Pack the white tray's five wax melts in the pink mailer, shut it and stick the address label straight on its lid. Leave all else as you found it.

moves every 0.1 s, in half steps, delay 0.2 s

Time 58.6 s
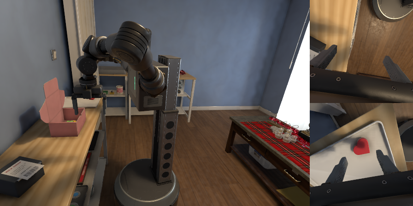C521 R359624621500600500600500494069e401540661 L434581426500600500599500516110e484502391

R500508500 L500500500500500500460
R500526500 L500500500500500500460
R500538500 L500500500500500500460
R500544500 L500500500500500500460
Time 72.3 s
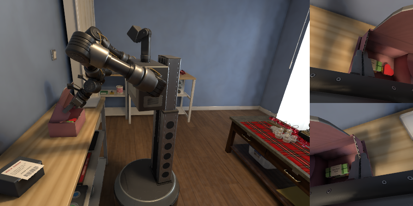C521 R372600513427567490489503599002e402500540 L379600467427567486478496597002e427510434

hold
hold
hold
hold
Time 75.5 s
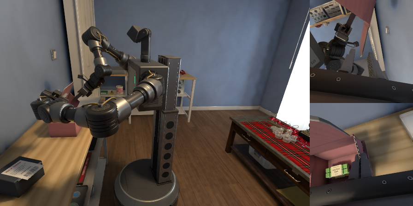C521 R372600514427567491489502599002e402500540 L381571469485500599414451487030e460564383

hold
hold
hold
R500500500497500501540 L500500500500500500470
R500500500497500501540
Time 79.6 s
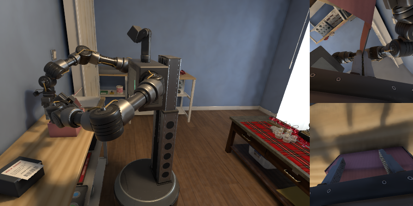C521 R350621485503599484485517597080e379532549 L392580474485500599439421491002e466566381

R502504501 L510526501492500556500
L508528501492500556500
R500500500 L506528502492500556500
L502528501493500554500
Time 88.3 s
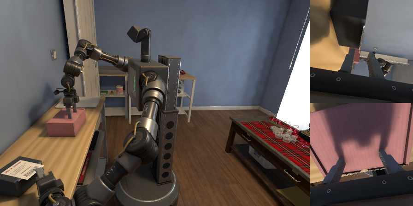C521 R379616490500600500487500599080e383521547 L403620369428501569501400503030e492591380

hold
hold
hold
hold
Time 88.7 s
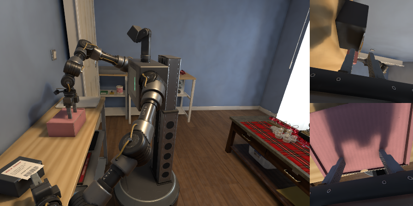C521 R379616490500600500487500599080e383521547 L402620367427500569501400500030e490591380

hold
L497500501
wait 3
R496478501 L488500511
R487452500500500500500 L477500520
R458430494499502502500 L472500527
R433430493499504504500 L474500527
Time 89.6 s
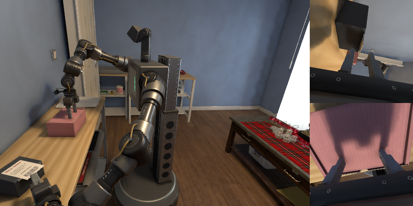C521 R379613490500600500487500599080e384518548 L400620368427500569500400500030e490591380

R429440491501506504500 L475500525
R446458493 L476500522
R470478496499502502500
L496500505
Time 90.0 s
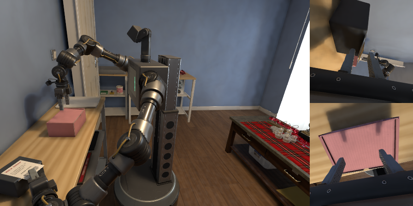C521 R368601489498600500490500599080e387513547 L395620373427500569501400500030e489590380

hold
hold
hold
hold
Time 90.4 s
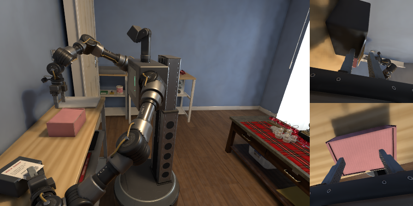C521 R364598489497600500491500600080e388513546 L394620375427500569501400500030e488590380

R500500500 L503500499
hold
hold
hold
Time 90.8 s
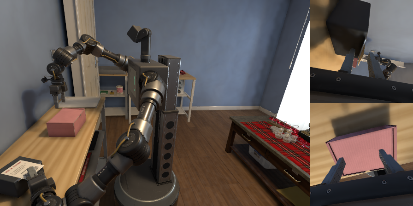C521 R364598488497600500491500600080e388513546 L394620374427500569500400500030e488590380

L500500500501500498470
hold
hold
hold
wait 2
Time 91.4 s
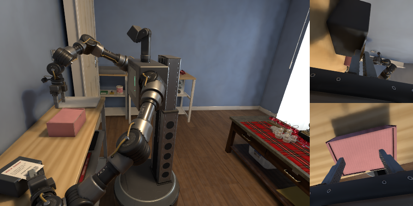C521 R364598488497600500491500600080e388513546 L394620374427500569500400500000e488590380

L502490501500500500500
L504470499
L506446500
L511430499
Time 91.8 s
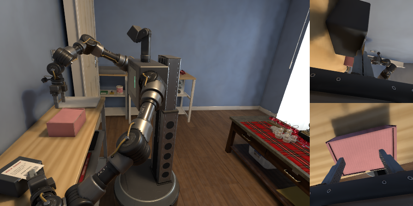C521 R364599488497600500491500600080e388513546 L394619374427500569500400500000e490588379

L506432525500498500500
L497448566500496500500
L491470604500492500500e543442485
L490488621500490500500
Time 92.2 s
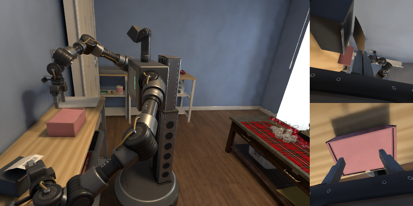C521 R364598488497600500491500600080e388513546 L395606378427500568500400500000e499576375

L489498629500490500500
L488502633500492500500
L486504630500492500500
L485504630500492500500
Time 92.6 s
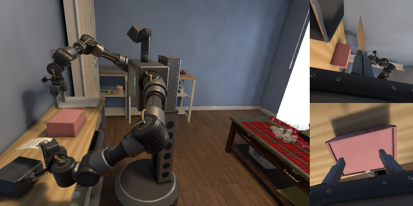C521 R364598489497600500491500600080e388513546 L392603403422500563500400500000e504570373

L484502632500490500500
L486500632500490500500e458520505
L487500628500492500500
L486500626500492500500
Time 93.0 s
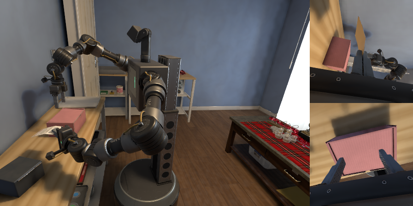C521 R364598488497600500491500600080e388513546 L390604427419500558500400500000e501573374

L487502628500490500500
L486502626500490500500
L486502630500492500500e408570548
L486502630500490500500e401578562
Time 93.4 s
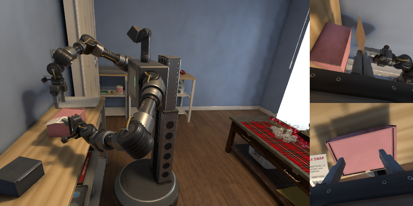C521 R364598488497600500491500600080e388513546 L386604456414500552500400500000e484585379

L488502618500490500500
L490500602500492500500
L492500569
L498500533500498500500
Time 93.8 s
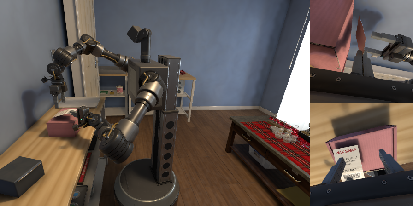C521 R364599489497600500491500600080e388513546 L383605482411500546500400500000e466601393

hold
hold
L500498500
R500504500500500500460 L497506501
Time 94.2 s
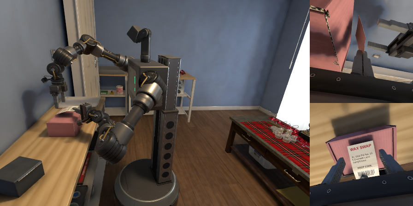C521 R364598488497600500491500600080e388513546 L383605489411500545500400500000e464604397

R502514501500500500460 L495520503500502500500
R502526501500500500460 L496528501500502494500
R502536501500500500466 L498526499501502485500
R500542500 L500518500502500480500
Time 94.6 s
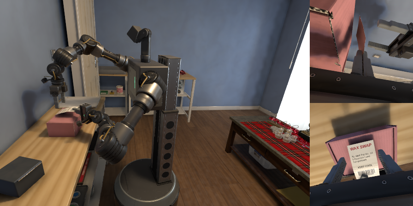C521 R364600488497600500491500600062e387514546 L382607489411500545499400500000e464605397

R502548501 L500512500501500477500
R502548501 L500508500500500481500
R502542501 Le487476494
R500534500 L500500500501500496500
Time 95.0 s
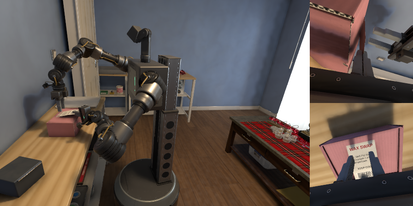C521 R364610488498600500491500600035e385520545 L382611489412512546486401499000e461600395

R500526500
R500516500
hold
hold
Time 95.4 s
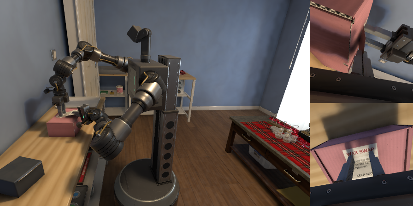C521 R364615488497600500491500600035e384523545 L382611489412515546483402498000e460598394

L502498501500500500514
L502494501
L500492500
L501494498
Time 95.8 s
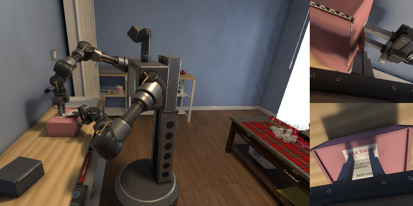C521 R364615488497600500491500600035e384523545 L382611489412515546482402498013e460598394

L508496494
L521496488
L534494480
L544490470
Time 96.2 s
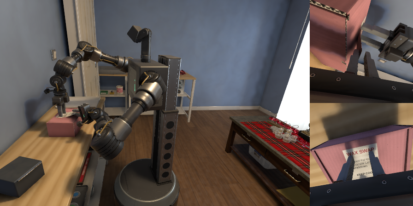C521 R364615488497600500491500600035e384523545 L383609488412515546483402498014e461597394

L545476445
R502508501 L543460420
R502498501 L539446401e593396428
R506488500 L536442398e604386435
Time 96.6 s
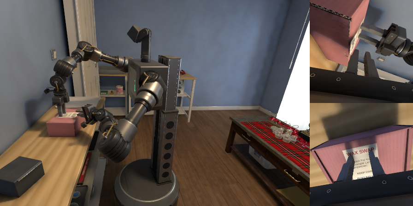C521 R364615488497600500491500600035e384523545 L393605479412515546483402498014e475591384

R533484502e506478506 L529448411e599404455
R557488506 L522462434e580434474
R544504506 L513480466e544466489
R516516503 L502494488
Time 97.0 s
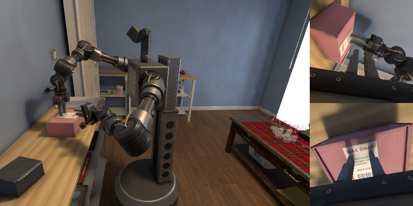C521 R367614489497600500491500600035e384521546 L399596461412515545483402498014e491574375

R500520500 L496500499
R498518499
hold
hold
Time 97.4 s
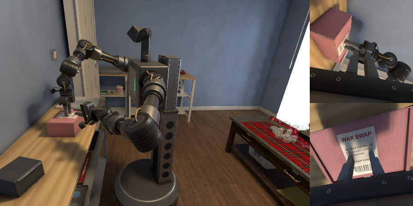C521 R373616489497600500491500600035e384521546 L400593457412515546483402498014e497570373

hold
R500508500
R500498500
R506486500
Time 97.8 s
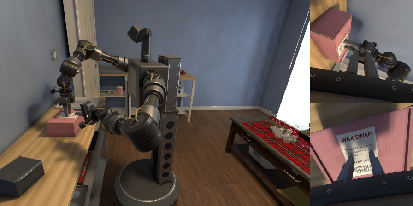C521 R373616489497600500491500600035e384521546 L401593457412515546483402498014e497570373

R537484504
R565490507
R553504507 L502500501
R520514502
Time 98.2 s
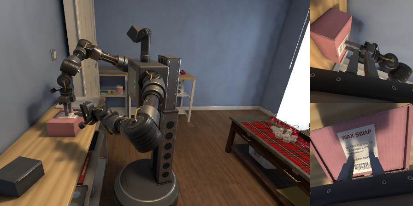C521 R375614489497600500491500600035e384520547 L400593457412515546483402498014e497570373

R502520501
R498518499
hold
R500506500
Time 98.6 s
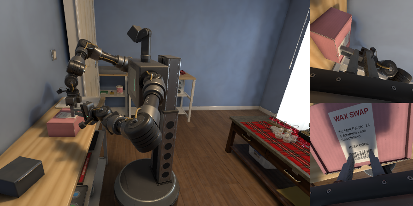C521 R382616490497600500491500600035e384520547 L401593457412515546483402498014e497570373

R500496500
R492484499
R459476497
R426476494
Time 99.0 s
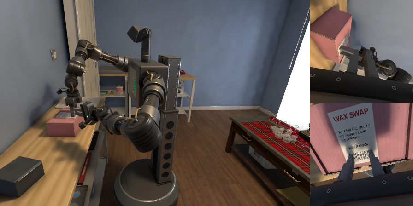C521 R382616490497600500491500600035e384520547 L401593457412515546483402498014e497570373

R406488492
R408504493
R441516495
R480522498
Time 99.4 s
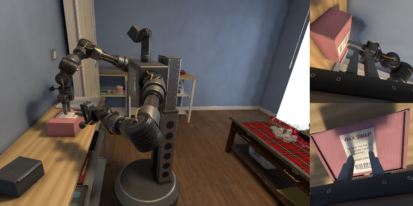C521 R367612489498600500491500600035e384521545 L401593457412515546483402498014e497570373

R500520500
R502514501
R499512502
hold
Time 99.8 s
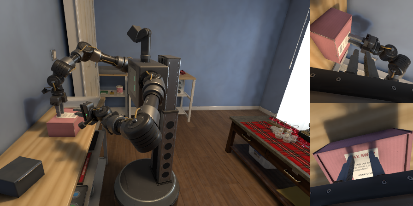C521 R362615488497600500490500600035e384524544 L401593457412515546483402498014e497570373

hold
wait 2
L496500501
hold
hold
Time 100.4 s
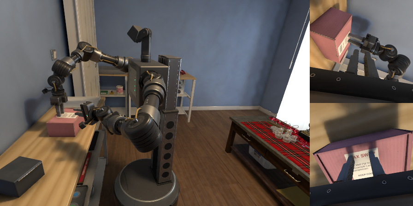C521 R362615488497600499491500600035e384524544 L401593457412515546483402498014e497570373

hold
R500486500501500498540e509484499 L498500499500500500540
R504458501501500498540 L498500499500500500540
R515422501500500500540 L498500499500500500540
R527404502500500500540 L502498501500500500540
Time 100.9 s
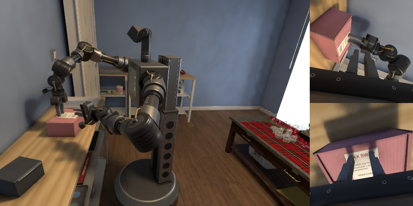C521 R361614488497600500491500600036e385521544 L400593457412515546483402498014e497570373

R528412503500500500532 L501498503500500500530
R522438503
R510468501 L498502499
hold
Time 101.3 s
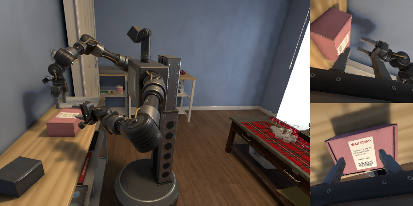C521 R366596489497600500490500600090e389510547 L400593457412515546483402498060e497570373

hold
hold
hold
hold
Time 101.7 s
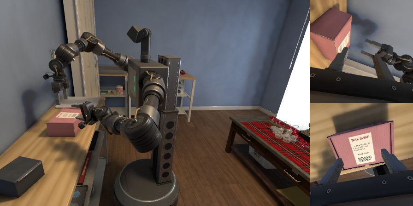C521 R367593489497600500490500600090e390509547 L400593457412515546483402498060e497570373

L502500501
hold
hold
hold
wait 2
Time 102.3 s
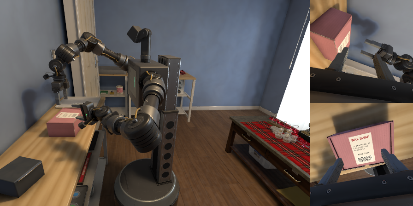C521 R367594489497600500491500600090e390509547 L400593457412515546483402498060e497570373

hold
hold
hold
hold
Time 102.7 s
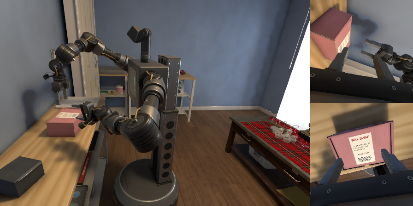C521 R367594489497600500491500600090e390509547 L400593457412515546483402498060e497570373

hold
hold
hold
hold
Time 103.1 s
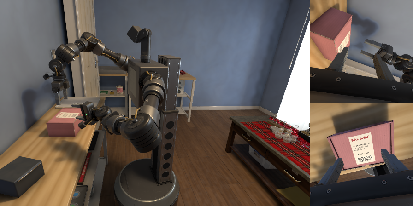C521 R367594489497600500491500600090e390509547 L400593457412515546483402498060e497570373

done
